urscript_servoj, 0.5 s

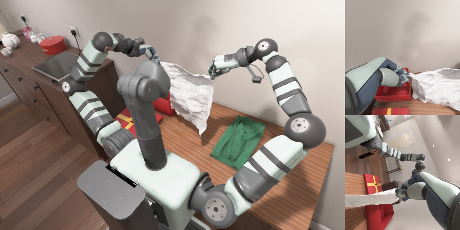R joints 135 28 67 77 -18 -72 -73, 431 13 386, 6 52 -85, -56 73 40, 0, tips 11 39 105, 18 41 105, 4 43 107, -10 38 103. L joints 168 61 68 101 85 -24 -10, 428 286 380, 22 -54 -81, -92 -39 1, 0, tips 13 -38 104, 18 -43 106, 4 -39 106, -10 -38 103. Torso joints 582. Base. Camera -204 -329 863, 54 50 -67, 59 -80 -11
servoj([2.3510, 0.4953, 1.1693, 1.3378, -0.3108, -1.2505, -1.2678]) # right
rq_move(255) # right
set_thumb([0.011, 0.039, 0.105]) # right
set_index([0.018, 0.041, 0.105]) # right
set_middle([0.004, 0.043, 0.107]) # right
set_ring([-0.010, 0.038, 0.103]) # right
servoj([2.9395, 1.0606, 1.1944, 1.7695, 1.4833, -0.4159, -0.1670]) # left
rq_move(255) # left
set_thumb([0.013, -0.038, 0.104]) # left
set_index([0.018, -0.043, 0.106]) # left
set_middle([0.004, -0.039, 0.106]) # left
set_ring([-0.010, -0.038, 0.103]) # left
set_torso([0.582])
set_base([0.000, 0.000, 0.0000])

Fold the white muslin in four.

servoj([2.3454, 0.4964, 1.1653, 1.3361, -0.3205, -1.2663, -1.2807]) # right
rq_move(254) # right
set_thumb([0.018, 0.071, 0.086]) # right
set_index([0.016, 0.022, 0.095]) # right
set_middle([0.004, 0.029, 0.100]) # right
set_ring([-0.010, 0.039, 0.102]) # right
servoj([2.9501, 1.0441, 1.1817, 1.7461, 1.4837, -0.4242, -0.1984]) # left
set_thumb([0.017, -0.067, 0.087]) # left
set_index([0.016, -0.024, 0.096]) # left
set_middle([0.004, -0.028, 0.100]) # left
set_base([0.000, 0.000, 0.0002])
